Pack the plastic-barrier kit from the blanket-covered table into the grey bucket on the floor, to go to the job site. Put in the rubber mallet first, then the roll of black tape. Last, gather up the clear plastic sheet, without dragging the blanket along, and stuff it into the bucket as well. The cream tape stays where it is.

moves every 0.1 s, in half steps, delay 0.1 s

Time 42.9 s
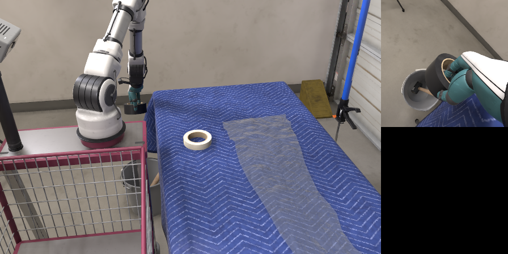C531 R426720660508596473470528591012t515533624i522561625m504559626r488564622e441572621

R497628495493514497500
R499630498493512497500
R500628500493512497500
R499630498494512499500
R501628497494510499500
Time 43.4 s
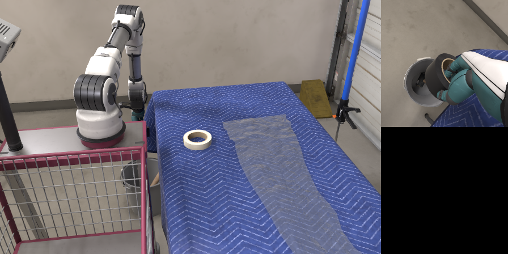C531 R425754659506593465483536592012t515533624i522561625m504559626r488564622e433602639

R497620499496508498500
R497612502497508499500
R498606501500506500500
R499600503500504500500
R497590502
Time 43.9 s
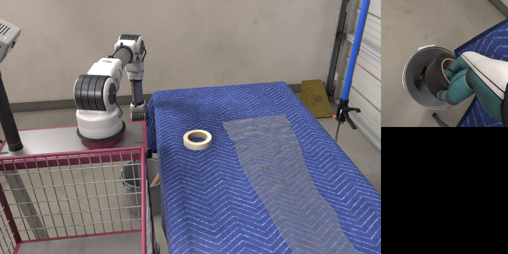C531 R426787660504591460491540591012t515533624i522561625m504559626r488564622e431634644

R494584502
R492576503
R487572502
R484568501t503538481r500492497
R483566499
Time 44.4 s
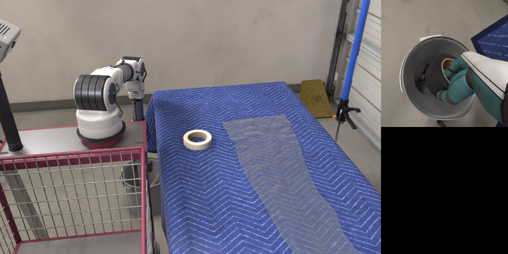C531 R424811660503591459492541591012t515533624i522561625m504559626r488564622e429658642

R484562501
R483562499
R481562500
R483558499
R484556501
